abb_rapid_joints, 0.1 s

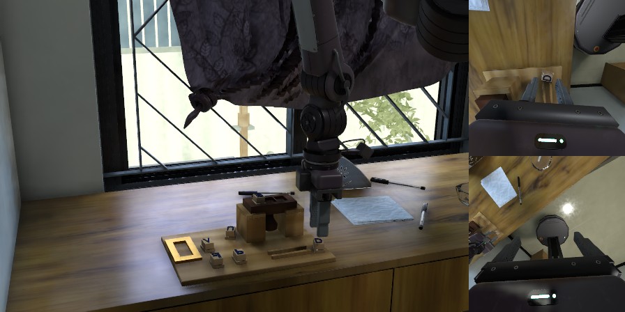R joints 131 1 -103 83 -84 42 169, 442 52 388, 0 0 -100, 0 -100 0, 110. L joints -41 132 -15 119 -22 4 -114, 326 412 62, 0 0 -100, -92 -39 0, 36. Torso joints 811. Base. Camera -669 329 491, 93 23 -28, 24 -97 -1
T_ROB_R: MoveAbsJ [130.6,1.5,-103.1,83.5,-83.7,41.5,169.4], vmax, fine, tool0;
T_ROB_R: g_MoveTo 110.0;
T_ROB_L: MoveAbsJ [-40.8,132.3,-14.7,119.1,-22.3,3.6,-114.2], vmax, fine, tool0;
T_ROB_L: g_MoveTo 35.6;
Set_torso [811.2];
Set_base [0.0,0.0,0.0];

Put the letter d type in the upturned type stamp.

T_ROB_R: MoveAbsJ [130.9,1.5,-103.0,83.5,-83.9,41.7,169.4], vmax, fine, tool0;
T_ROB_L: MoveAbsJ [-42.4,130.5,-13.0,118.4,-23.5,2.5,-123.0], vmax, fine, tool0;
Set_torso [809.9];
Set_base [-0.2,0.0,0.0];
